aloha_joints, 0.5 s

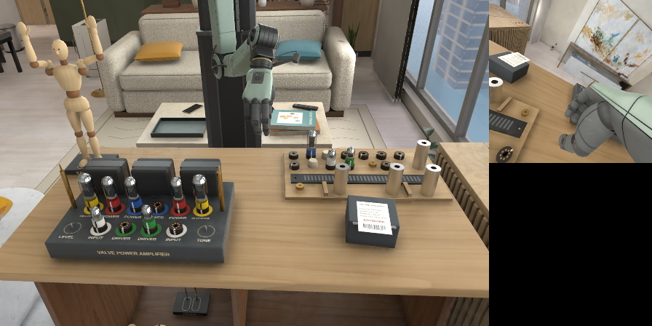R joints -30 -3 128 -24 -92 36, 491 161 187, 5 4 -100, 98 -22 4, 37, tips 20 28 149, 30 84 150, 8 84 150, -13 48 79. Torso joints 740. Base. Camera 1511 186 703, -84 -7 -53, -6 100 -4
[-0.525, -0.054, 2.233, -0.411, -1.605, 0.626, 0.32, 0.020, 0.028, 0.149, 0.030, 0.084, 0.150, 0.008, 0.084, 0.150, -0.013, 0.048, 0.079, 0.740, 0.000, 0.000, 0.000]

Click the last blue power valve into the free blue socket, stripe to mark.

[-0.924, -0.001, 2.128, -0.654, -1.827, 1.168, 0.32, 0.020, 0.028, 0.149, 0.030, 0.084, 0.150, 0.008, 0.084, 0.150, -0.013, 0.048, 0.079, 0.740, 0.000, 0.000, 0.000]
